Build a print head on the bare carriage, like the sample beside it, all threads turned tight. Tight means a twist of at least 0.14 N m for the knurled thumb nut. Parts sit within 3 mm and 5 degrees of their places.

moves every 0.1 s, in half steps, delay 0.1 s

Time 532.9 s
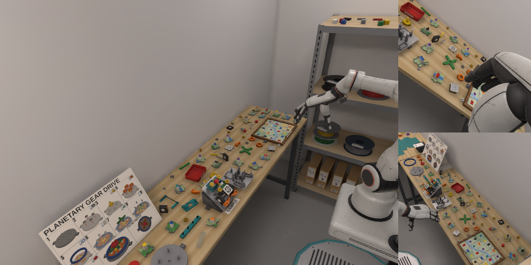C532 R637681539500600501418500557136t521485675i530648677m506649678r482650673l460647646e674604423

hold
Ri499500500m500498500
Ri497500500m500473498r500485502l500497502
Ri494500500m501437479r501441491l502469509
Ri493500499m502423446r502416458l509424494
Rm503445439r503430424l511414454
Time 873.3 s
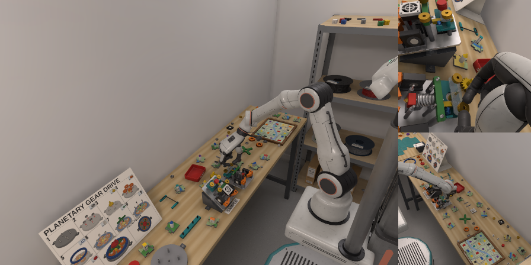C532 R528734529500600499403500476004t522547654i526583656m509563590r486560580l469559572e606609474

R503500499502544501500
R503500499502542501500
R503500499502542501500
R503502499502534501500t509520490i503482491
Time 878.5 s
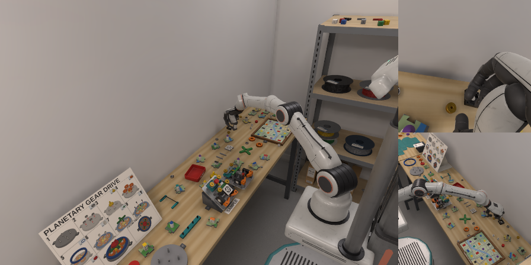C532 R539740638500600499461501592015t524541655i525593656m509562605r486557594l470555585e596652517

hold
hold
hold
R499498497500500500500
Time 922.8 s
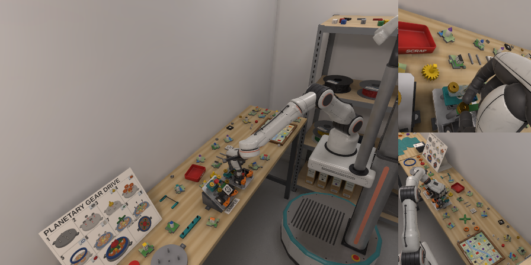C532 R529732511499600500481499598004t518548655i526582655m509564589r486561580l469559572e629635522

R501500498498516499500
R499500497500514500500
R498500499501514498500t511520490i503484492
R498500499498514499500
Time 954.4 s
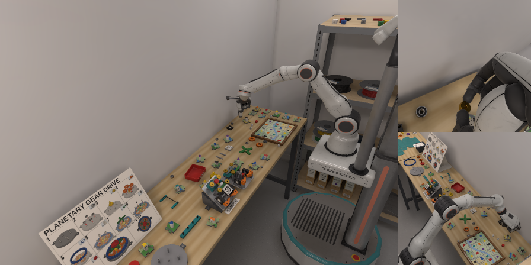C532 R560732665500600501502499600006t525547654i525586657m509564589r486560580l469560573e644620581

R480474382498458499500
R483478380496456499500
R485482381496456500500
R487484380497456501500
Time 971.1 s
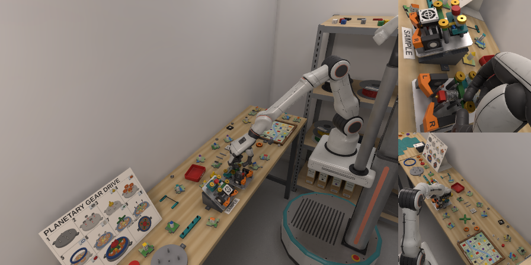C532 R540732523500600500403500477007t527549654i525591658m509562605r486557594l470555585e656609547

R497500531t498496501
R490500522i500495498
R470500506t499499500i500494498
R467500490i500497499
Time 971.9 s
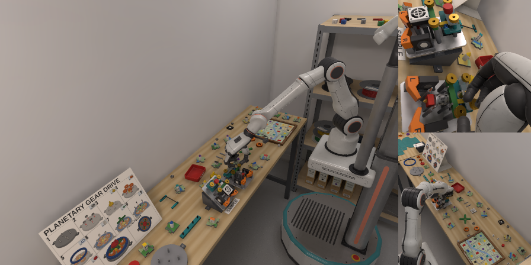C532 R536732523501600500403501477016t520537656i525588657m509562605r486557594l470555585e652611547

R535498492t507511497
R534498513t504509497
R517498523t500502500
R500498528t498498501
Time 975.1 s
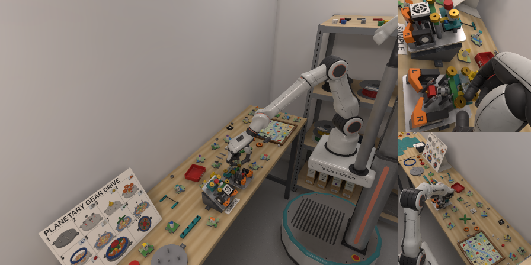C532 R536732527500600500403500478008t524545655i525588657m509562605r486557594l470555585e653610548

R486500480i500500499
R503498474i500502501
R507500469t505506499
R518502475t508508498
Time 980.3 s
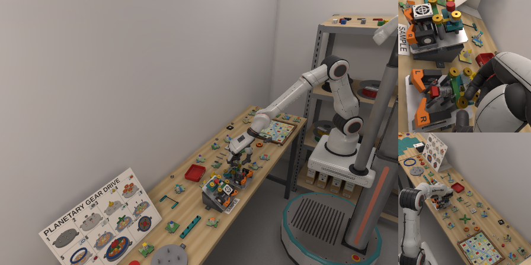C532 R539732527500600500403500477009t525546655i525589657m509562605r486557594l470555585e654609548

R468500488
R487498478i500500501
R503498474i500502501
R507500471t505506498
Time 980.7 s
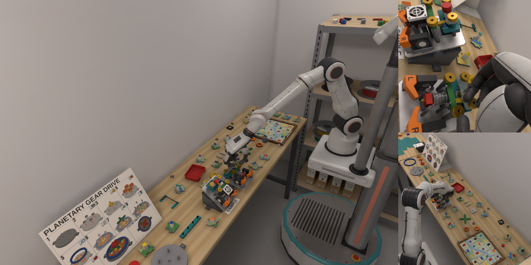C532 R535732524500600500403501477014t518539656i525588657m509562605r486557594l470555585e651611547

R520502475t508508498
R538502489t511510498
R535502509t507510498
R517498523t501502500
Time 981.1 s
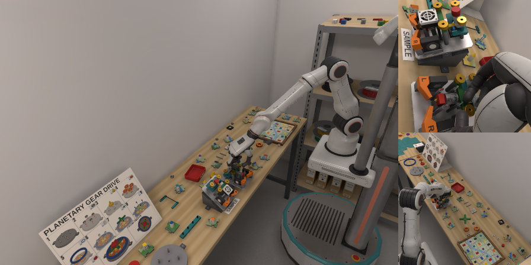C532 R540732522500600500403500477006t527548654i525589657m509562605r486557594l470555585e655609547

R497498520t498498501
R485500511t497496501i500497499
R486500503500496500500i500496498
R494498500500484500500i500498499
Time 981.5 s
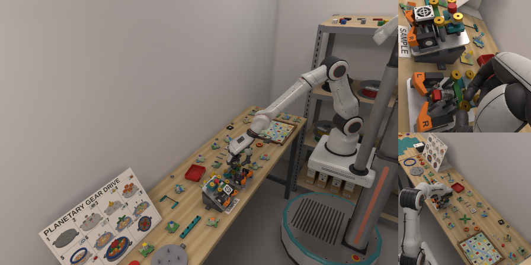C532 R538732524500600500403501476009t525545655i525588656m509562605r486557594l470555585e653610548

R498498499500474500500t499500500
R500498500497470501500
R500496500497466501500
R500496500497464501500
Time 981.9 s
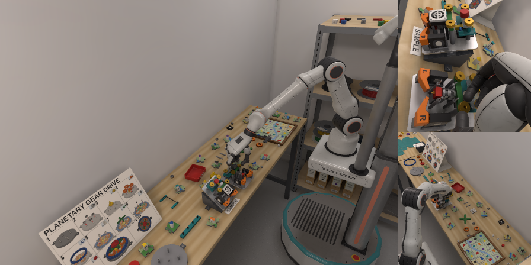C532 R538732524500600501411500455009t524545655i525588656m509562605r486557594l470555585e651611549

R500498500497466501500
R500496500498474499500
R500498500498486499500
Rt500501499
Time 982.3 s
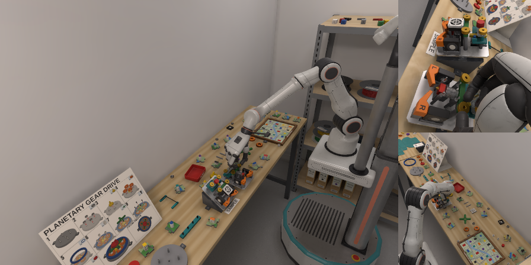C532 R537732524500600500421500439010t524544655i525588656m509562605r486557594l470555585e647613551

Ri500500501
Rt500502499
Rt500501499i500497500
R504498501t500501500i500494500
hold
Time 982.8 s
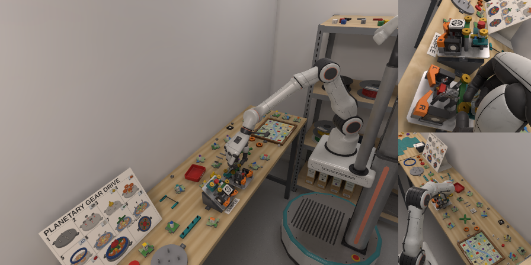C532 R537732524500600500421500439009t524544655i525587657m509562605r486557594l470555585e647613551

Ri501495500
Rt501506498i501495497r500500499l500500499
Rt501514494i502488493m500500496r500500496l501501497
R504498501t502521491i503482489l501501496
Rm500500495r500500496l501501496
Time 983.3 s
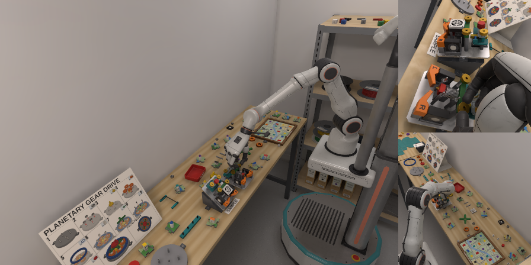C532 R537732524500600500421500439005t524546654i526583656m509562603r486557591l470556583e647613551

Rt503521491i504481489m500500495r500500496l501501496
Rr500500496
Rm500500496r500501496l500501497
Rm500500496r499501496l500500497
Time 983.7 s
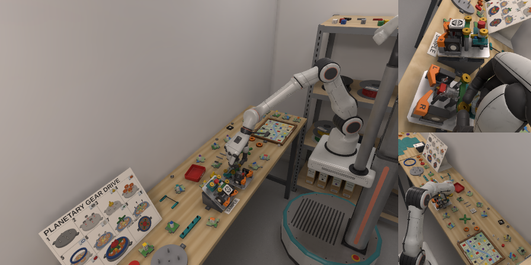C532 R537732524500600500421500439004t524547654i526583656m509562597r486557586l470557578e647613551

hold
Rm500500496r499501496l500501497
R502498501500504500500m500500496l500501497
R502498501500520500500
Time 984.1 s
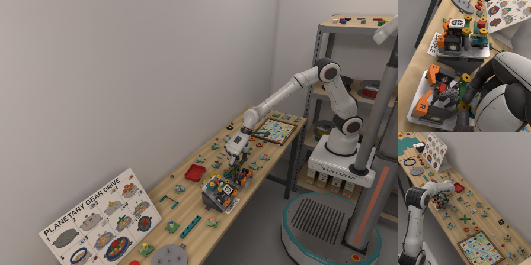C532 R537732524500600500421500439004t525547654i526583656m509562592r486558582l469558574e648613551

R504498501499534502500m500502498r500502498l500501498
R504498501501538503500
R504498501502538501500
R504498501502532501500r499502499
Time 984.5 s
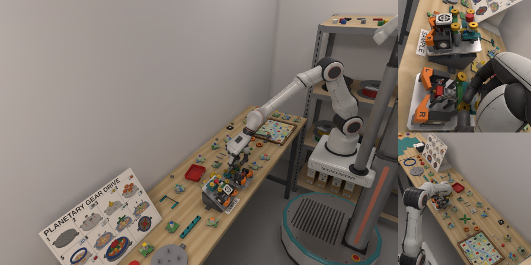C532 R538732524500600500408500460005t523547654i526583656m509564589r486560580l469559572e652610549

R503498503502526501500
R503498503502524501500
R503498503500524500500
R504498501499524502500
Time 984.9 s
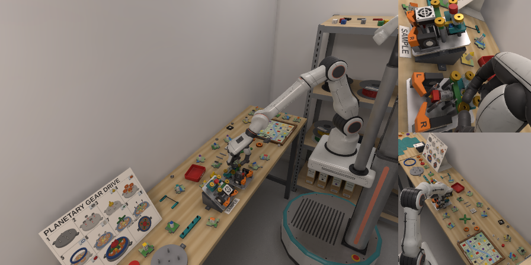C532 R538732524501600500402501479005t522548654i526583656m509564589r485561579l469559572e654610547

R504498501501524503500
R504498501502526501500
R503498503500528500500t508520491
R503498503500530500500
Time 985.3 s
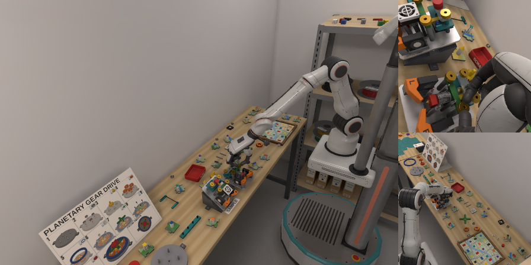C532 R538732524500600500400500498004t520548654i526583656m509564589r485561579l469559572e655609545

R503498503502532501500
R504498501502536501500
R503498503502540501500
R502498501502542501500
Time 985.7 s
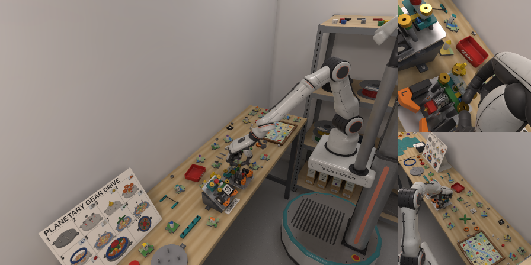C532 R538732524501600500403501522005t521548654i527583656m509564589r485561579l469559572e654610543

R502498501502542501500
R503500499502542501500t508521489i503482490
R503500497502542501500
R501500496500542500500
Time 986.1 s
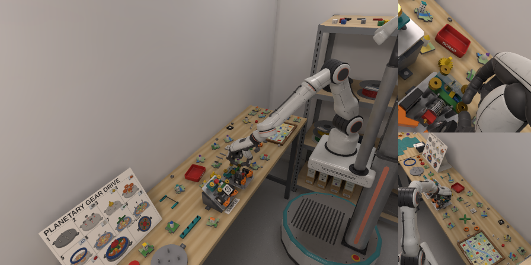C532 R539732525500600500414500552005t521547655i528582656m509564589r485561579l469559572e652612539

R501500496500534500500
Rt511521489
hold
R499500497
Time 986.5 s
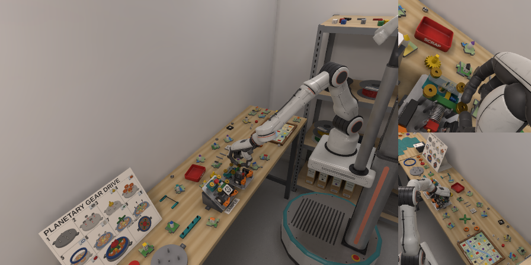C532 R539732525500600500425500566004t519547655i529582656m509564589r485561579l469559572e650613537

R502498501500500500500
Rt513521488
hold
hold
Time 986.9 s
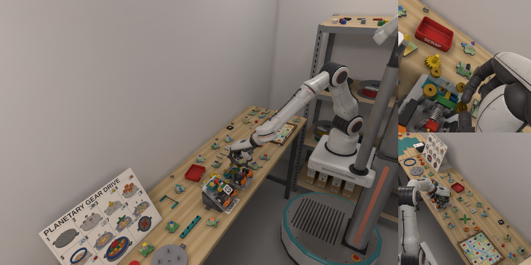C532 R539732525500600500425499566004t520547655i529582656m509564589r485561579l469559572e650613537

hold
R502498501500500500500
hold
hold
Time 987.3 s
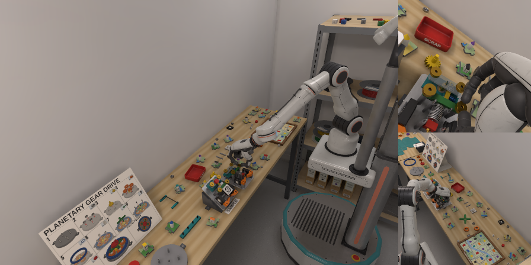C532 R539732525500600501424499565005t522547655i529582656m509564589r485561579l469559572e650613537

hold
Rt510520489i501483491
Rt505509496i500493497
Rt499500500i499500500
Rt499499500i499501500
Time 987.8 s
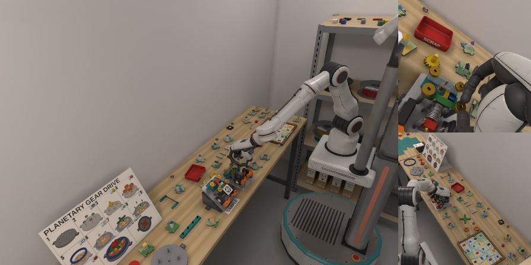C532 R539732525499600501425499566005t523547655i529582656m509564589r485561579l469559572e650613537

Rt500498500i500502500
Rt501497500i500503500
Rt501496500i500504500r501500500l499500500
Rt501496500i500504500
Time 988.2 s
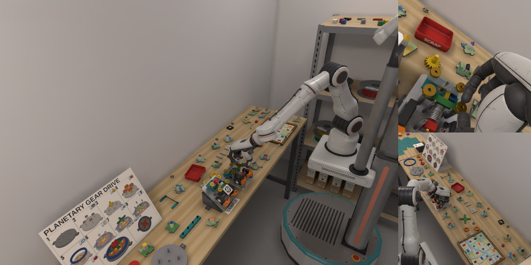C532 R539732525500600500425499566009t522544655i529584656m509564589r485561579l469559572e650613537

Rt501498500i500503500m500499502r501499502l500499502
Rt501501499i498502500m500499508l502496504
Ri497501500m500497511r499497509l502497508
R500498500500488500500t501502500i497501500m499498511r499498506l501499505
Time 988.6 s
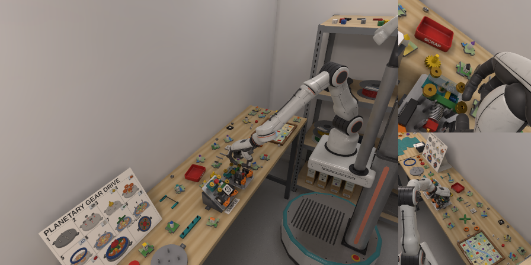C532 R539732525500600500425499566012t523542655i527588656m509563595r487560581l469557575e650613537

R498498499498468499500m499499507l501500503
R498498499498450499500t501501500m500501504r500498505l501500502
R500498500497436501500m500501502l501500502
R501498498497436501500l501500502
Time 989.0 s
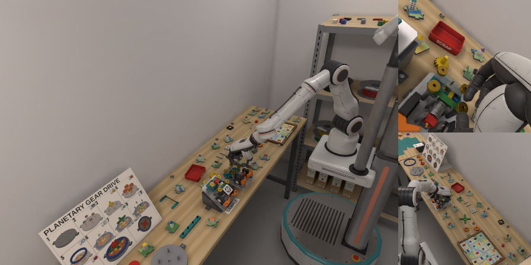C532 R538732524501600500409500542011t524543655i525589656m509562604r486557589l469556580e654610541

R500498500497446501500m500500501r500501502l500500502
R500498500497458501500r500501502l500500503
R500498500497468501500m500500501r500501502
R502498501498472499500
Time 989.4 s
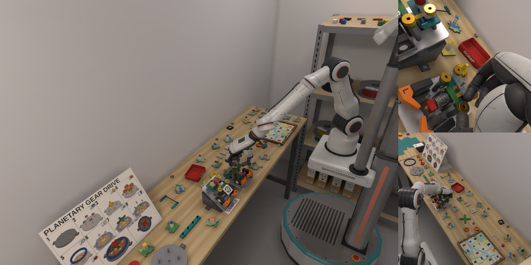C532 R538732524500600500400500505010t524544654i525589656m509562605r486557593l469556583e655609545

R502498501498474499500
R500498500497476501500l501499501
R500498500497478501500
R502498501500478500500
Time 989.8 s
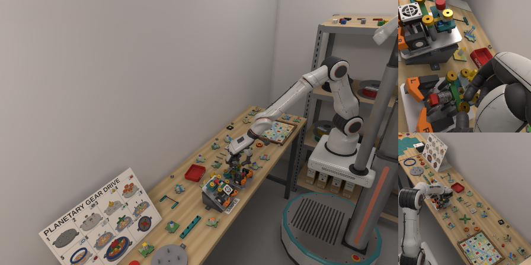C532 R538732524500600500401500486010t524544654i525589656m509562605r486557594l470555584e654609547

R502498501500476500500
R500498500498474499500
R500498500497474501500
R501498498497468501500
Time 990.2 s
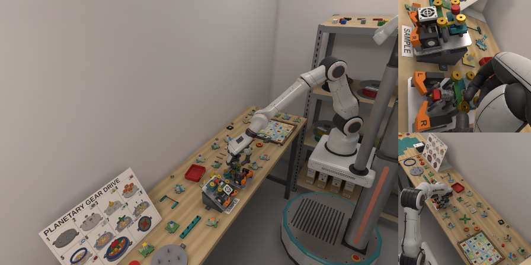C532 R538732524500600500405501468010t524544654i525589656m509562605r486557594l470555585e652610549

R501498498498462499500
R498498499498468499500
R500498500498484499500
hold
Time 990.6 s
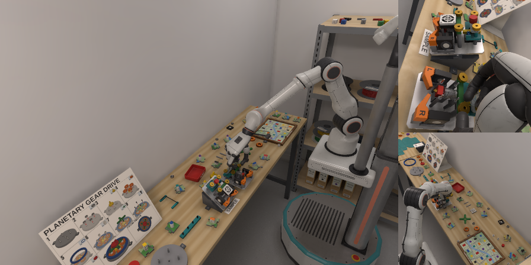C532 R537732523500600500415500447011t524543655i525589656m509562605r486557594l470555585e649612550

hold
R504498501i500498500
Ri500495500
hold
Ri500495500
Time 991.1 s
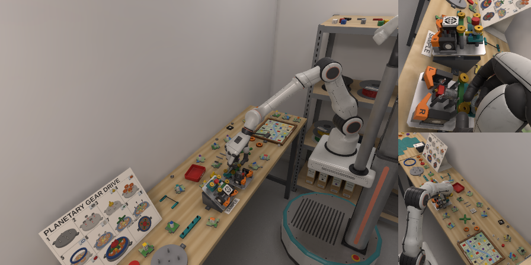C532 R537732524501600500416500446009t524543655i525586656m509562605r486557594l470555585e649612550

Ri500495500
Ri501495500
Rt501504499i501497498l500500499
R504498501499502502500t501513495i502490494m500500496r500501496l500501497
R505498504500518500500t502520492i503484490r500500496l501501496
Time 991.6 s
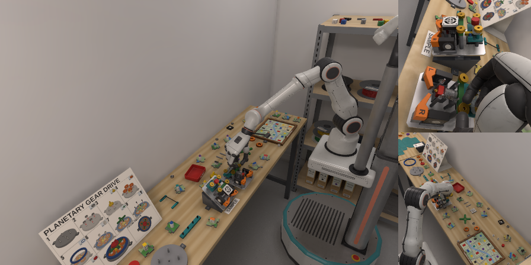C532 R537732524501600500416500446007t525544654i526583657m509562605r486557594l470555584e649612550

R505498504502534501500t502520491i503482490m500500495r500500496l501501496
R503498503502536501500t503520491i504480489m500500495r500500496l501501496
R503498503502530501500r500500496
R503500503502528501500m500500496r500501496l501501497
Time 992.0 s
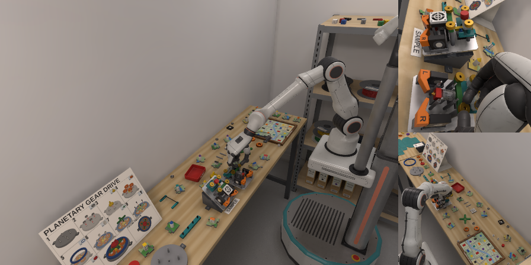C532 R538732524501600500406501466004t522547654i525583656m509562598r486557588l470557579e652610548

R503500503500526500500m500500496r500501496l500501497
R505500504500524500500
R505500504502524501500t507520491m500500496r499501496l500501497
R505500504502524501500m500500496l500501497
